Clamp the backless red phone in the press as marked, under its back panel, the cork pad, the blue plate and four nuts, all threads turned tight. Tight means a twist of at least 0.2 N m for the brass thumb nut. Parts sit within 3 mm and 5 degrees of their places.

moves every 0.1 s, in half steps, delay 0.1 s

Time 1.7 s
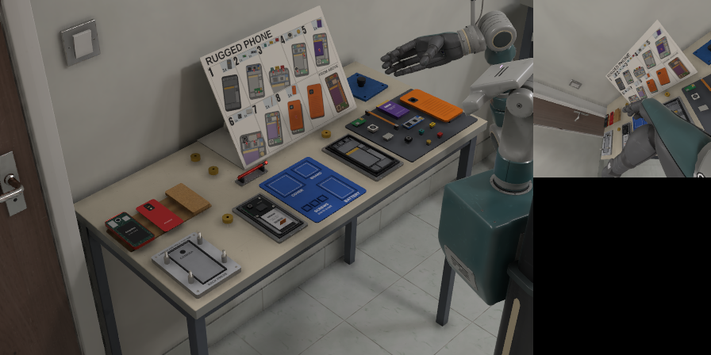C537 R573717652427511433439535571096t515488623i521606624m504606625r487607622l472604602e647783671

R498500498
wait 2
Re502502498
R499500496e505502497
Re505502495
Re506502493
Re508500493
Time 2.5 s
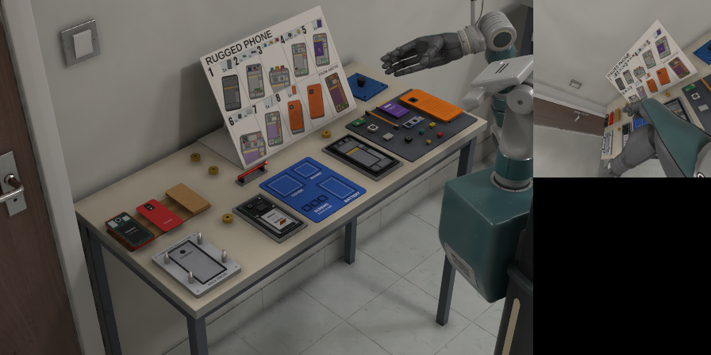C537 R573717652427511433439535571096t515488623i521606624m504606625r487607622l472604602e648783671

Re508500493
Re508502492
Re508500490
Re511500488
Re511500486
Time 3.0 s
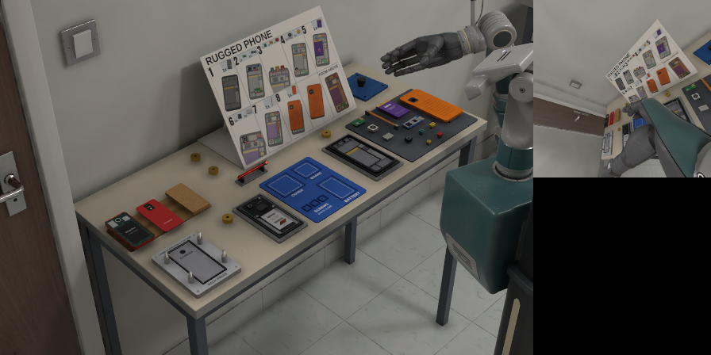C537 R573716652427511433439535571096t515488623i521606624m504606625r487607622l472604602e649782669

Re514500485
R501502496e514498485
Re514498483
Re515496481
Re515496479
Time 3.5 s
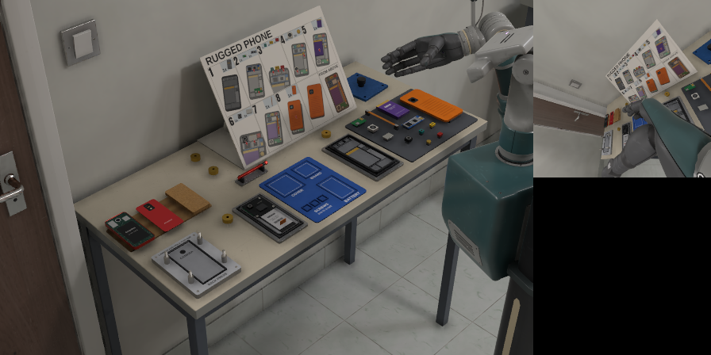C537 R573717652427511433439535571096t515488623i521606624m504606625r487607622l472604602e653781664

Re513496478
Re513494478
Re515494477
R499500496e516492475
Re516492473
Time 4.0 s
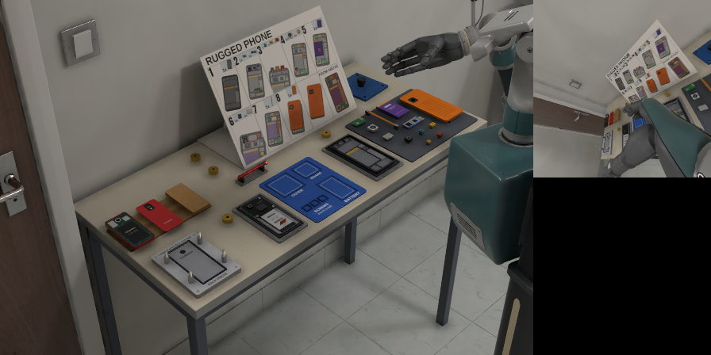C537 R573717652427511433439535571096t515488623i521606624m504606625r487607622l472604602e656780659

Re516490473
Re516490473
Re514490472
Re514488472
Re514486472
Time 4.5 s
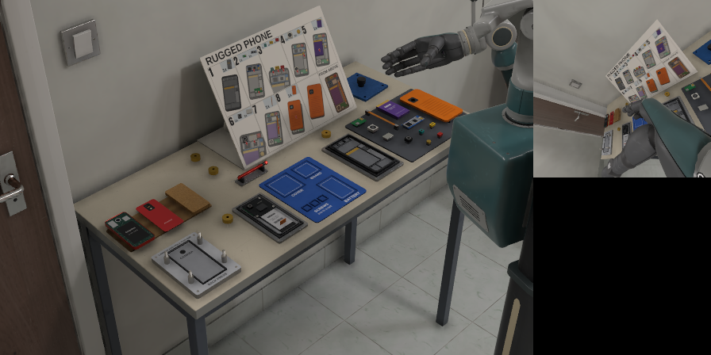C537 R573717652427510433439535571096t515488623i521606624m504606625r487607622l472604602e660778652

R499500496e515486471
Re515484471
Re515484471
Re515482471
Re515480471
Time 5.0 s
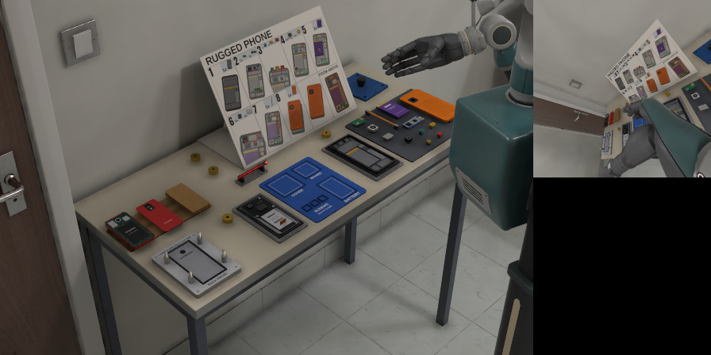C537 R573717652427510433439535571096t515488623i521606624m504606625r487607622l472604602e664774644

Re515480471
Re513480470
Re513478470
R499498496e513476470
Re513476470
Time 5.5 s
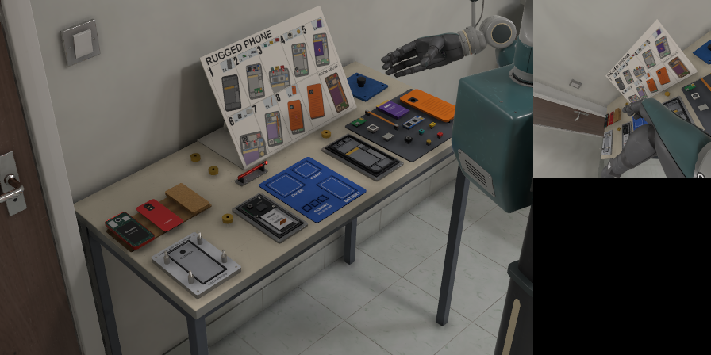C537 R573717652427510433439535571096t515488623i521606624m504606625r487607622l472604602e667769636

Re513474470
Re510476472
Re509478477
Re508482483
Re507484487
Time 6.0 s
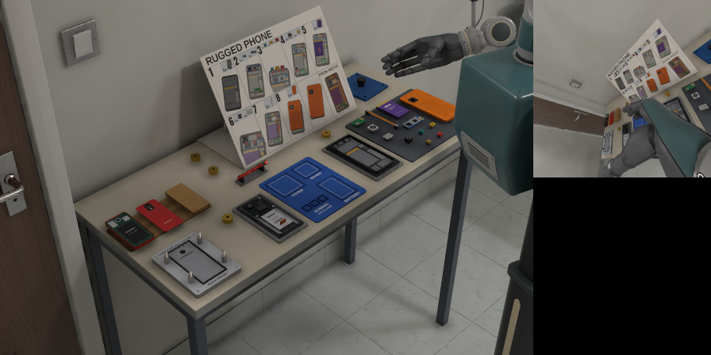C537 R573717652427510433439535571096t515488623i521606624m504606625r487607622l472604602e670761628

Re505486489
Re504488491
hold
R501498496e501492494
Re501492494
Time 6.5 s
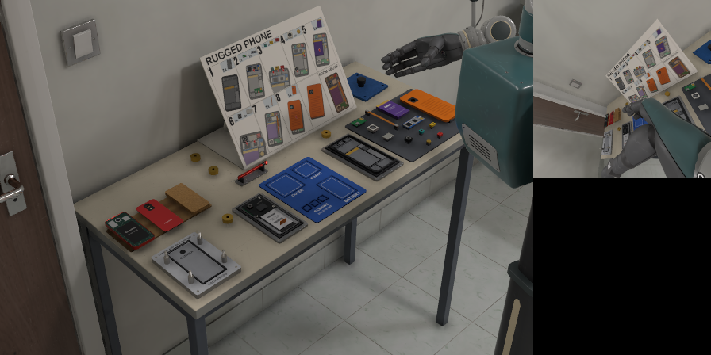C537 R573717652427510433439535571096t515488623i521606624m504606625r487607622l472604602e671759626

hold
hold
hold
R498498498 B500500502
B501500508
B502501516
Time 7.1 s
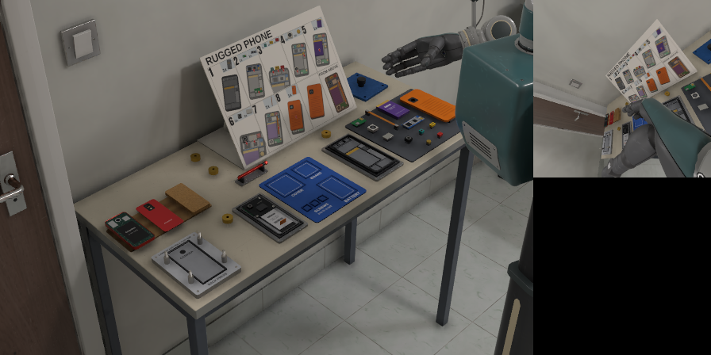C537 R572716652427510432439535571096t515488623i521606624m504606625r487607622l472604602e671758625

B504502523
B505502530
B506502537
B506503544
B507504550
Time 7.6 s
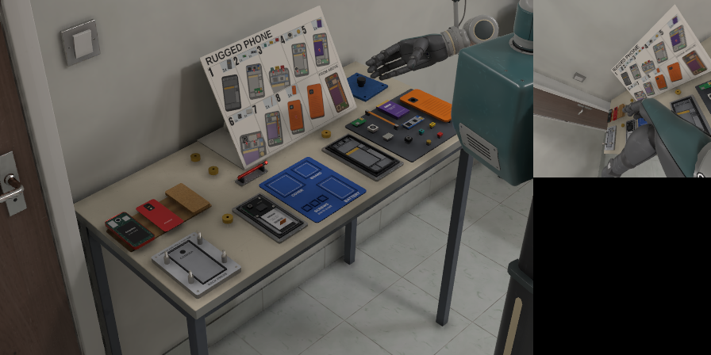C537 R562716649433510426433535565096t515488623i521606624m504606625r487607622l472604602e663758631

B508504556
B509504561
B509504566
B510505570
B511505574
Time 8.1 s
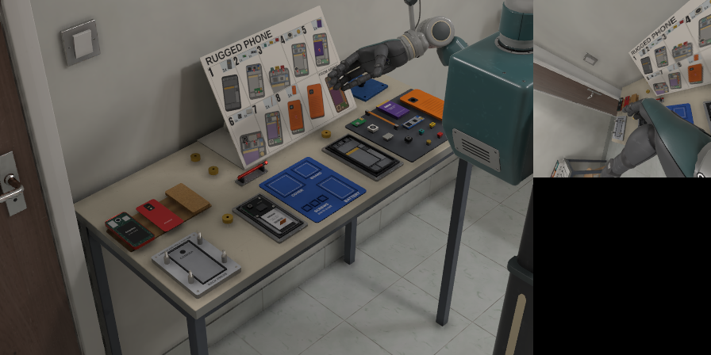C537 R538716635453510412419535548096t515488623i521606624m504606625r487607622l472604602e638758643

B512506578
B512506581
B512506583
B511506584
B512506585
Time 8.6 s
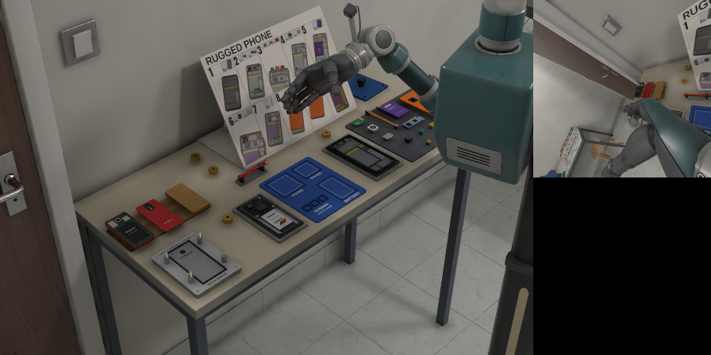C537 R516716615478510403409535525096t515488623i521606624m504606625r487607622l472604602e613758648

B512506586
B512506585
B512506584
R503498497502500500500 B512506582
B512506581
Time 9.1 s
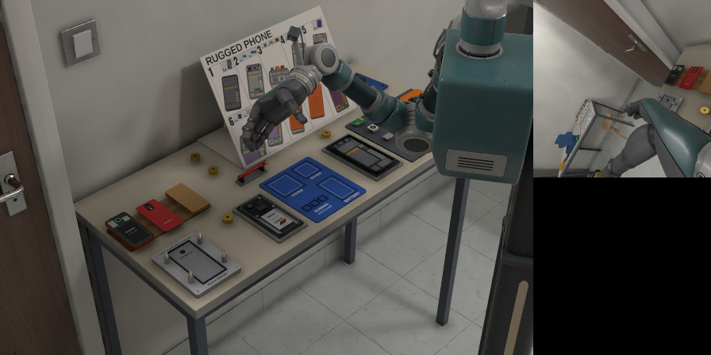C537 R498716583509510401406535495096t515488623i521606624m504606625r487607622l472604602e579758645

B511505578
B510505574
B510505569
B510505565
B509504560
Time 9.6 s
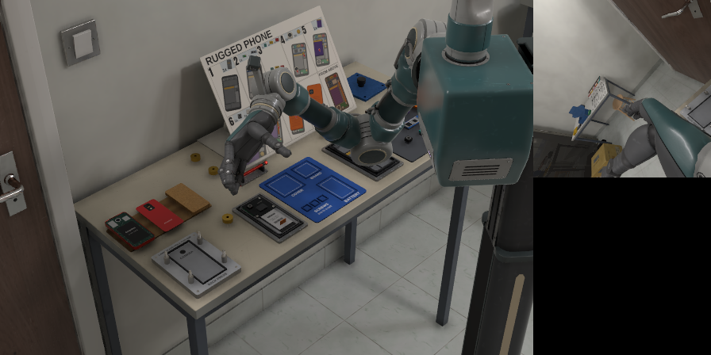C537 R491716551537511408411534469096t515488623i521606624m504606625r487607622l472604602e551758633

B508503555
B507503548
B506503542
B505502535
R503500497 B504502529
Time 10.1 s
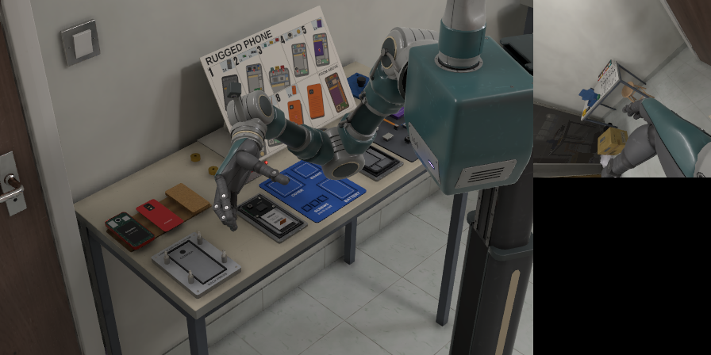C537 R491716528554511416419534452096t515488623i521606624m504606625r487607622l472604602e534758621

B503501522
B502501514
B501500507
hold
hold
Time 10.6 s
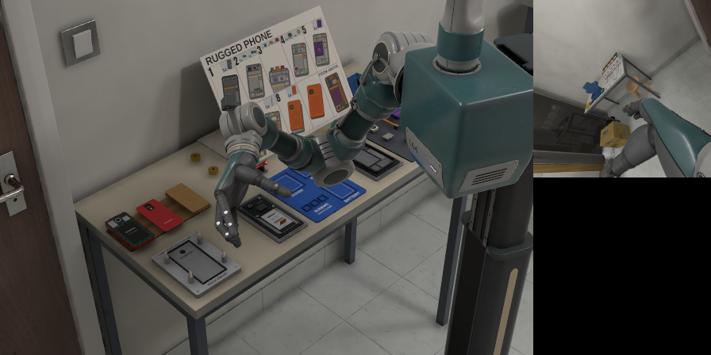C537 R492716520560511421423534447096t515488623i521606624m504606625r487607622l472604602e529758616

hold
hold
hold
Rm500497500
Ri498500500m500480498r500487501l500497502
Ri496500500m501453483r500460494l502476507
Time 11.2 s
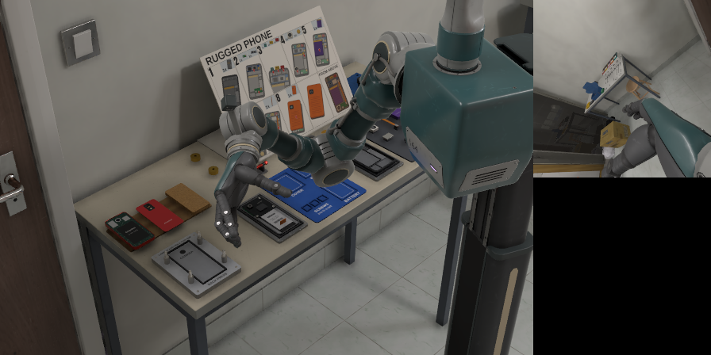C537 R492716520560511421423534447096t515488623i521606624m504605625r487606622l472604602e529758616

Ri495500500m502444459r502439468l506444494
Rm502459454r503448451l507438465
Ri498500500m502483466r502474452l505460454
Rr501495473l502489463
Rr500500490l500500487
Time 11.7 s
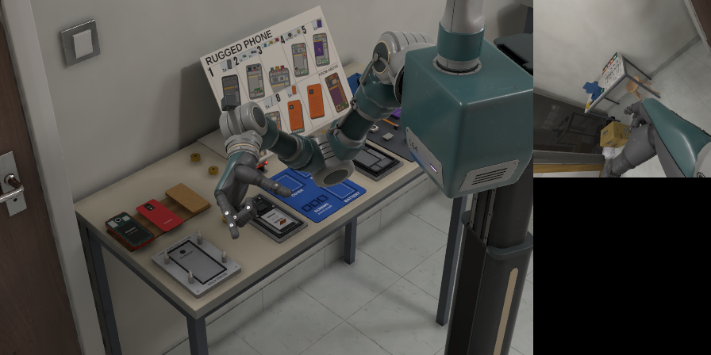C537 R492716520560511421423534447071t515488623i516605624m506544576r490540569l479538565e529758616

Rt500501500i499499500r500500497l500502494
R497504505505498505500t500506501i499493501
R486512515510496510500t500512501i500489501
R474522527517494516500t500514501i500492501
R464528535522494521500t500506500i500494500
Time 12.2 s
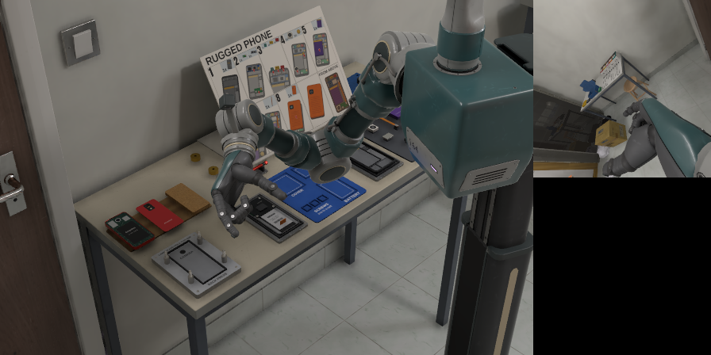C537 R490719522561518422422533447058t515496624i515596625m507543575r490540566l478539559e527757617

R460532540525492526500t500503500
R460532540527492526500t500508501i500489501m500500498r500500499l501500499
R460532540527492526500t500502500i500498500m500500499r501500500l501500500
R460534540527492526500
R460534540527492526500r500500501
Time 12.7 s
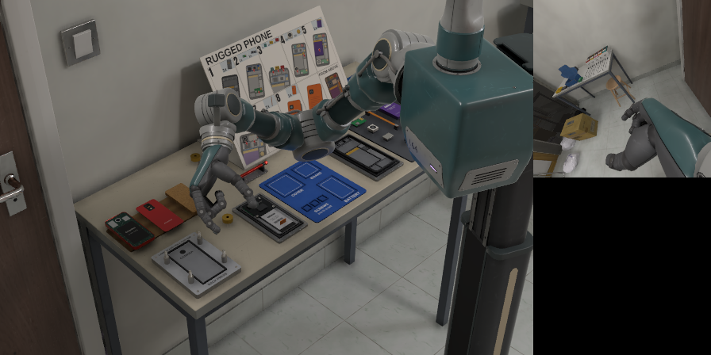C537 R478728534558548434419527448045t515505625i515588626m507543574r490540566l479539559e519749626

R460534540529492527500i500501500
R460534540529492527500
R458534540526492528500
R461534538526490528500
R463534539527490526500
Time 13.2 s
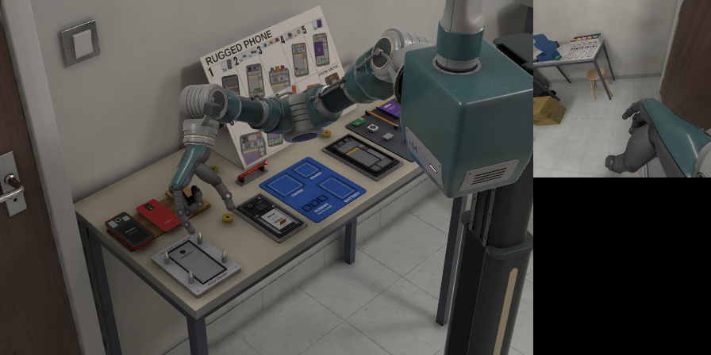C537 R466739546546576454417519448048t515503624i515590625m507543574r490540566l479539559e514741633

R463536539527492526500
R463536539527492526500e497488514
R463534539527492526500
R463536539527492526500
R461536538526492528500
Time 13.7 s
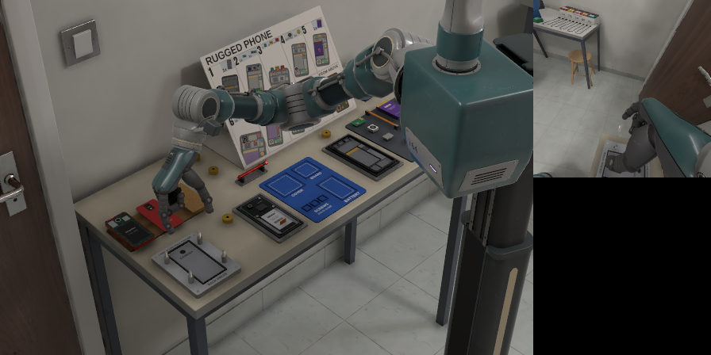C537 R455749558529593478417513445048t515503624i515590625m507543574r490540566l479539559e512737637

R463536539526492528500
R463536539527492526500
R463538539527492526500
R463538539527492526500
R465540539527492526500
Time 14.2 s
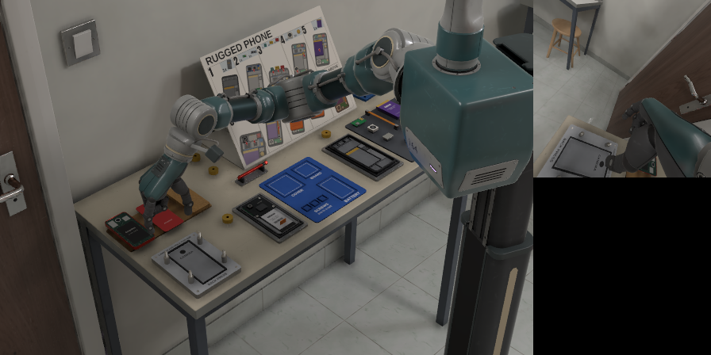C537 R442761571503600506419506441048t515503624i515590625m507543574r490540566l479539559e513733641

R463538539526492528500
R463538539526490528500
R463540539527490526500
R465540539527492526500
R465536535525492526500
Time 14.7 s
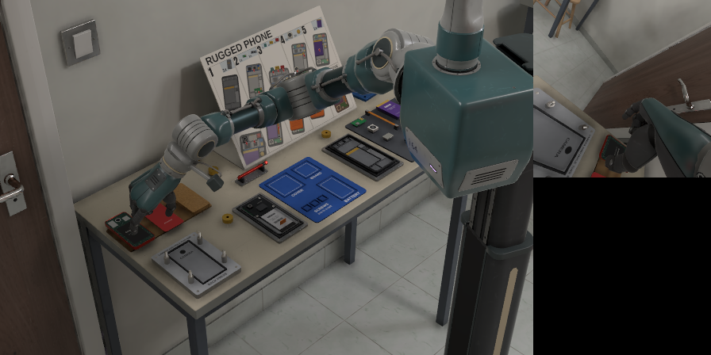C537 R431771581480594527423502436048t515503624i515590625m507543574r490540566l479539559e515733643

R470534532521492523500
R475530527518494520500
R481524522515496516500
R486516515512498511500
R492508508507498508500
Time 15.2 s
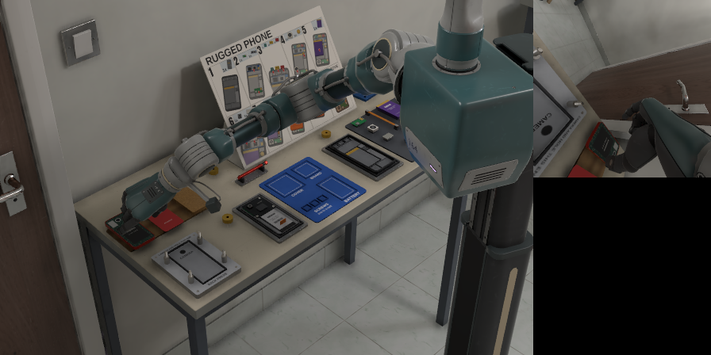C537 R423779590463583541426500433048t515503624i515590625m507543574r490540566l479539559e518735644

R497504503503498505500
R499502504
R500500502502500502500
hold
hold
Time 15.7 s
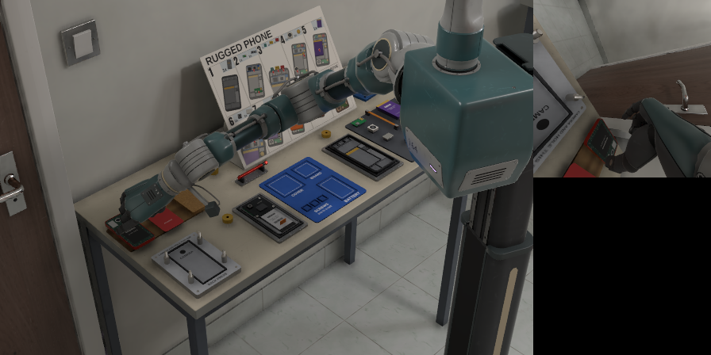C537 R421780591459580543427500432048t515503624i515590625m507543574r490540566l479539559e518736644

hold
hold
hold
R505496497
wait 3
R496508509
R489520520
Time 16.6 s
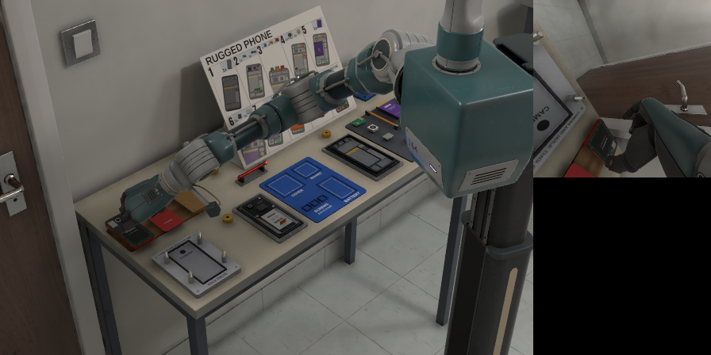C537 R421779591459580543427500432048t515503624i515590625m507543574r490540566l479539559e518736644

R480532533
R478538536
R483538529500500498500
R490534516
R496522507
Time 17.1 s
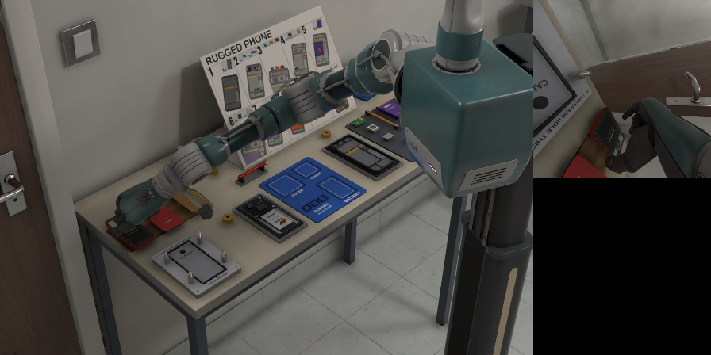C537 R416789599460581544427501432048t515503624i515590625m507543574r490540566l479539559e518736643

R502512502
R502504498
hold
hold
hold
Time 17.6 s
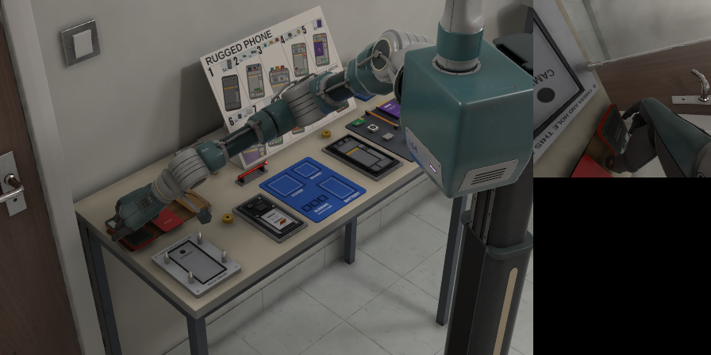C537 R416792600460581544427500432048t515503624i515590625m507543574r490540566l479539559e518737643

R502500500
R502502502
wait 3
Rt500505500i500495500
hold
Rt500505500i500495500
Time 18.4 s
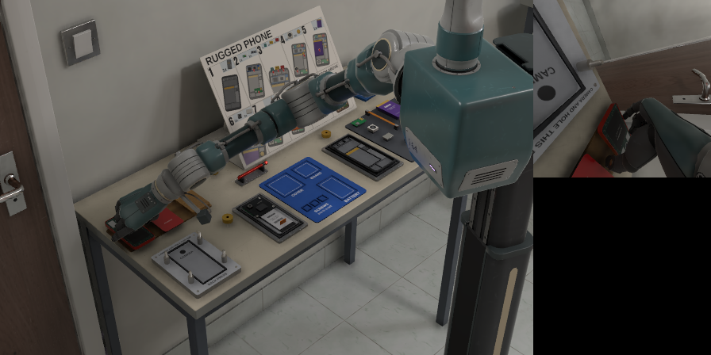C537 R415792600460581544427500432045t516505624i515588625m507543574r490540566l479539559e519737643

Rt499505500i500495500
Rt499505500i500495500
Ri500495500
Rt500499500i500500499
Rt501505500i501494500r500500499
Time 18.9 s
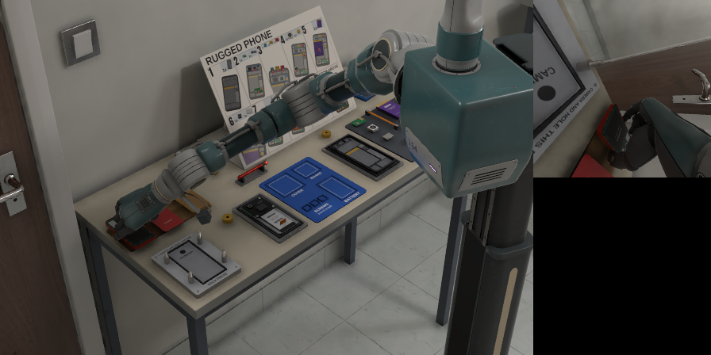C537 R415792600460581544427500432037t515510624i515582625m507543574r490540566l479539559e519737643

Rt501513499i501488499m500500497r500500497l500500497
Rt501519498i501483498
Rm500500497r500500497
Rt501519498i502482498m500500497r500500497l501500498
Ri502482498m500500497r500500497l501501498
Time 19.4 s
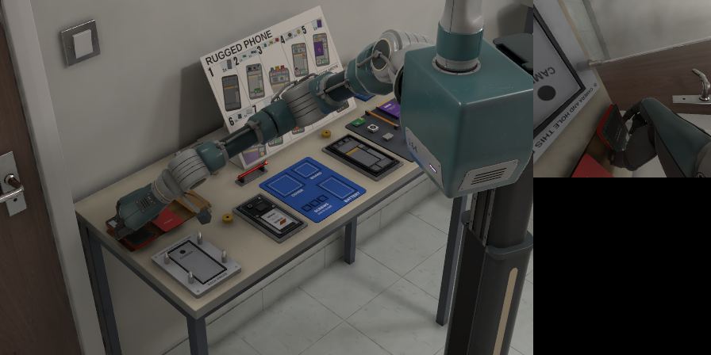C537 R415792600460581544427500432035t515512624i515581625m507543571r490540563l479540557e519737643

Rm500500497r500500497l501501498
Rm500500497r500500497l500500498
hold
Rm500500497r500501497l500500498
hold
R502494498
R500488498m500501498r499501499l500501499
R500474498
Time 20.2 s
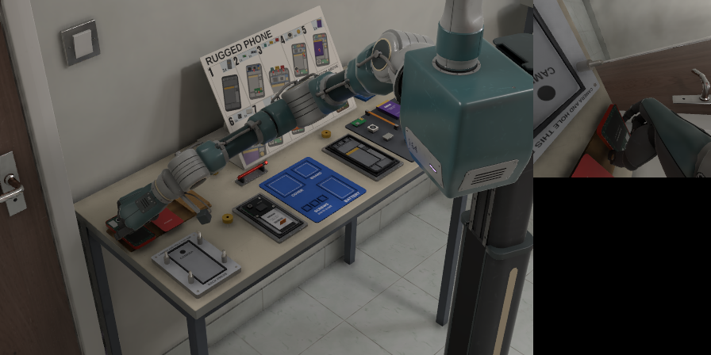C537 R416792600460581544427500432035t515512624i515581625m507543564r490541557l479540552e519737643

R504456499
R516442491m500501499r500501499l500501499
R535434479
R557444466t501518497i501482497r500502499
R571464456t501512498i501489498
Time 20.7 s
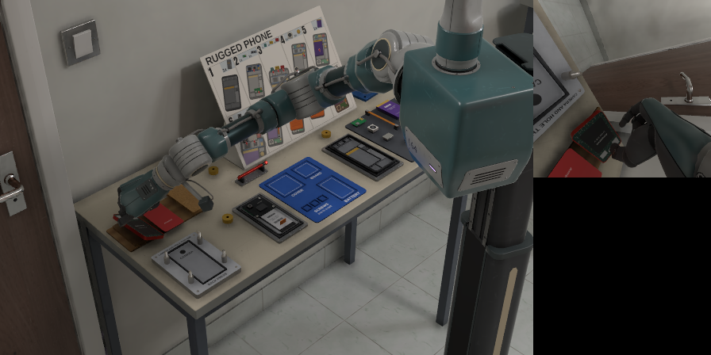C537 R420779597460581543427500432011t516528623i517564623m507545562r490542556l478542551e519733648

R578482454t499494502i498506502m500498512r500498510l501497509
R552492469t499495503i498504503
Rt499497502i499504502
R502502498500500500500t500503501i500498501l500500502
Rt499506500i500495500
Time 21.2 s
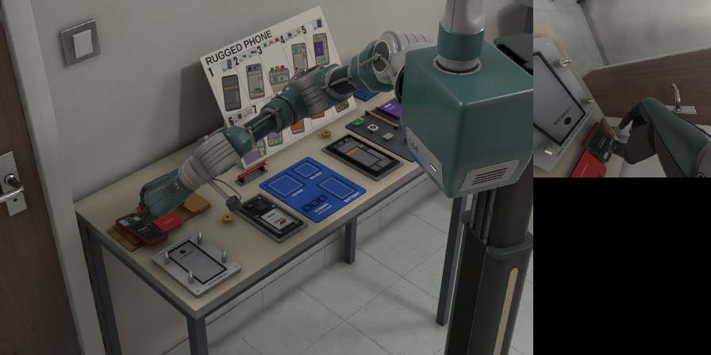C537 R432775590460581544427500432011t515528624i515565625m507543573r490540565l479539559e522734649

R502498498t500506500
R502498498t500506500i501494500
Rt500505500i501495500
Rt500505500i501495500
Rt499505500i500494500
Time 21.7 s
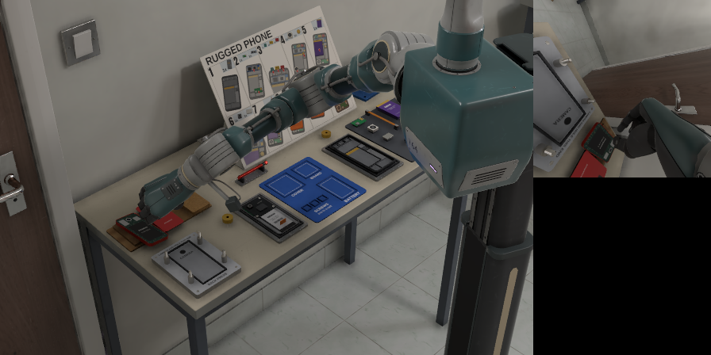C537 R432776590460581543427500432000t515536625i516558626m507543574r490540566l479539560e522734649

Rt500505500i500495500
R500502502t500503499i500496499
R490508508t501510497i502490497m500500499r500500499l500500499
R477518520t502516494i503484494m500500497r500500497l501500497
R463528529498500500500t501508497i502492497
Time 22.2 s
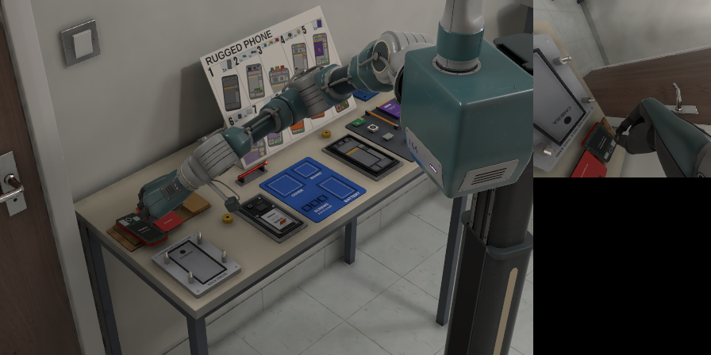C537 R431777591460581544427500432000t515541624i516553626m507543574r490540566l479539559e522734649

R456534533t500504499i500495498m500500497r500500497
R456536531496500499500i500496499m500500497r500500497l500500498
R468538524t500504499m500500497
R485536513r500501498l500501498
R497528503t501504498
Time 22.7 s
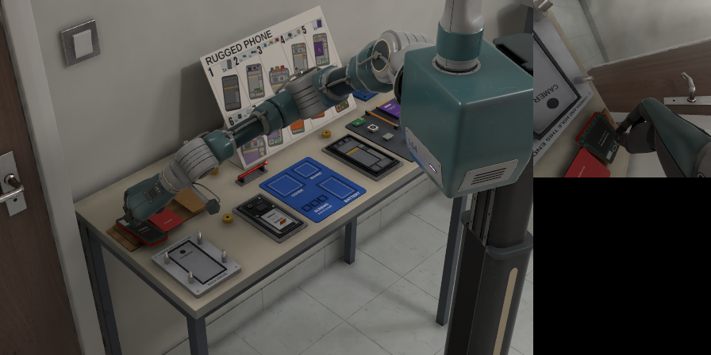C537 R420787599461582542427500432000t515542624i517553626m507543569r490540561l479539555e520735646

R502516500r500501500
R504508499
R504506499500500498500
Ri501497499
hold
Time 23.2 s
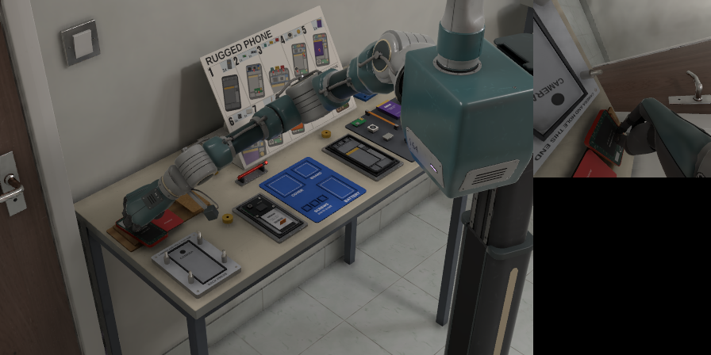C537 R420789599460582542427499432000t515541624i517552626m507543568r490541561l479540555e521736645

R504508501
Rt500505498
Rt500504499i500499500m500500501r500500501l500500501
hold
Rl500500502
Rt501505498i501498499l501500500
hold
R502510498m500500499r500500499l500500499
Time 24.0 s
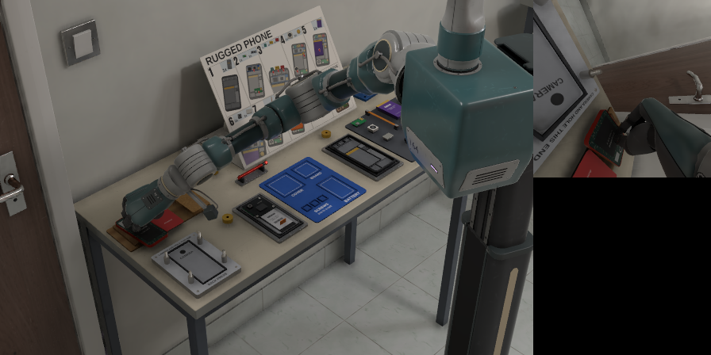C537 R419789599460582542427499432000t514540624i517551625m507543569r490541562l479540556e520736645

R501508496t500503499i501500500m500501500
R497508493i500501500m500500501r500500501l500500501
R493508492
R492508490
R490508490i500504501m500500501l500499501
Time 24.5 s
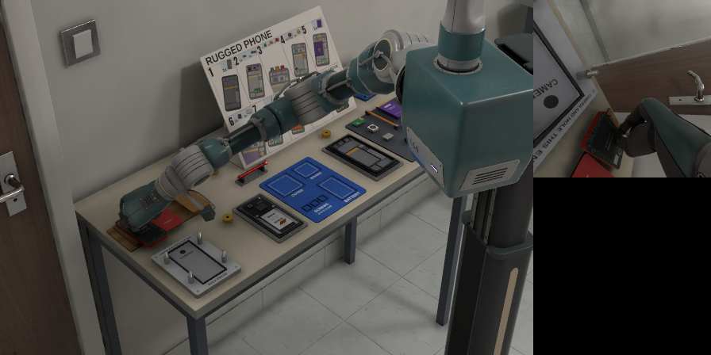C537 R418790598461582542427499432000t514537625i518547624m507543570r490541562l479540556e519736644

R490508490
R493508492t500505498i500505501
R497508493
hold
R502508498t501506498
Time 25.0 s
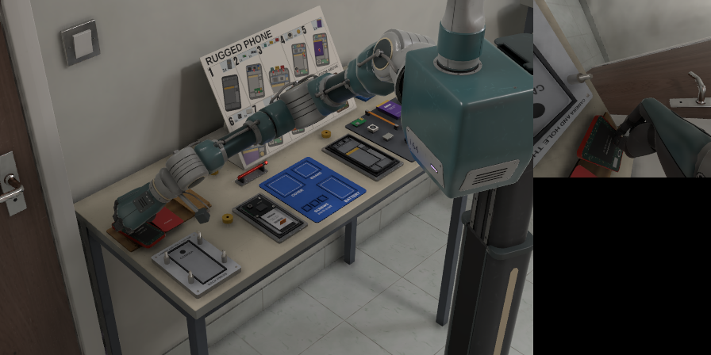C537 R415789597461582542427499432000t514537624i518548624m507543571r490541562l478539557e517737641

R502508498m500500499r500500499l501501499
Ri501504501m500500498l501501498
Rt500505498
Rr500500499l500500499
R504508499i500505501
R506502499i500505501
R511500505i500505501
R518498510t500504498i500504500
R521500515i500503500
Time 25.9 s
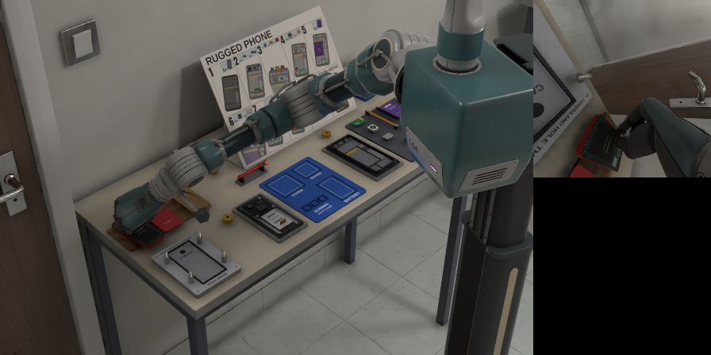C537 R415789597461582542427500432000t514538623i519549625m507543569r490541561l479540555e517737642

R519506515
R512510509i500502500
R509514504i500502500
Rt501506499i501499499
R505514503i501498499m500500498r500501498l500501498
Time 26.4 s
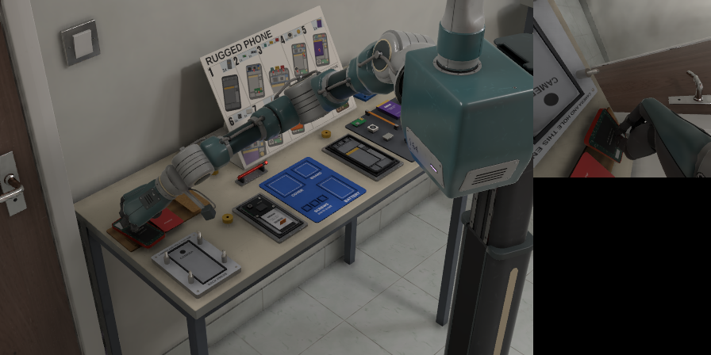C537 R418789599460582541427499432000t513539622i518550625m507543569r490541561l479540555e520736645

R504514501t501503500i500501500m500501498
R502516498r499501499l500500499
R499514496i500502500m499500500l500500501
R497514493m500500501r500500501
R495514493
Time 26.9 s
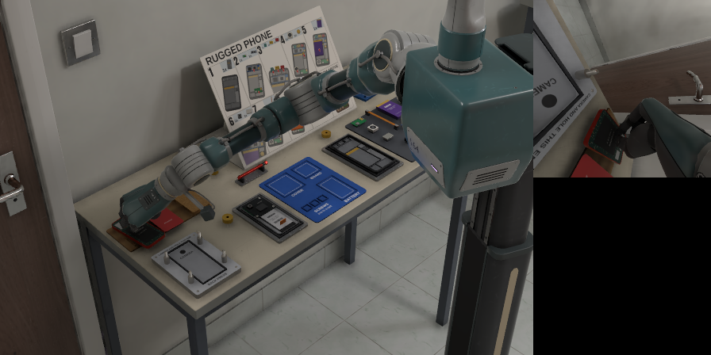C537 R417789599460582541427499432000t513538623i518548625m507544567r490542559l478540554e519736644

R495514493t501504498i500505501
R495514493
R497514493t501505498i500507501
Ri500508501
Ri500508502
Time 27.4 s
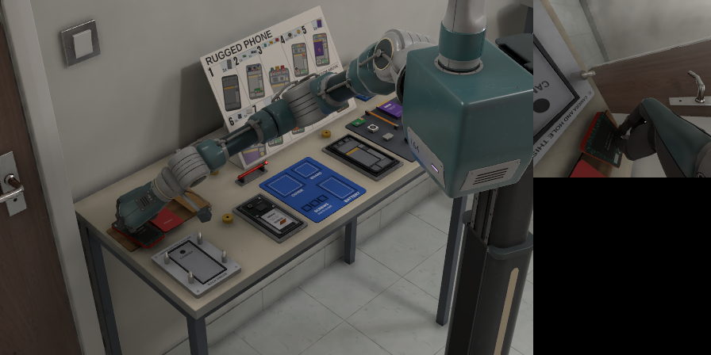C537 R416789598460582542427499432000t513536623i519545623m507544568r490542560l478541555e518737642

Rt501505498
Ri500507502
Rt501503499
R504508499t501499500i501511503m500500501r500499501l501499501
R506496499t500483502i499527506m500499503r500500502l500500502
R508490500500498500500t500465502i499542505m500500505r499500503l500500503
